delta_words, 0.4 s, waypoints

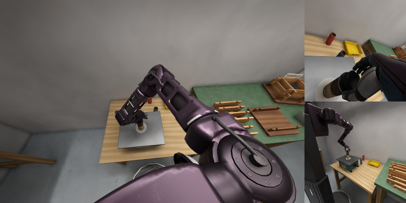R -87 624 315, 0 100 0, 67 0 75, 51, tips 13 8 105, 18 71 106, 3 71 106, -10 71 102, -23 73 92. Base. Head -25 53. Camera 932, 0 80 60, 100 0 0

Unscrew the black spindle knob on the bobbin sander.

R down 1 tipaway 0 close 19t500511500i500491500m500489500r500489500l500489500 B500499501
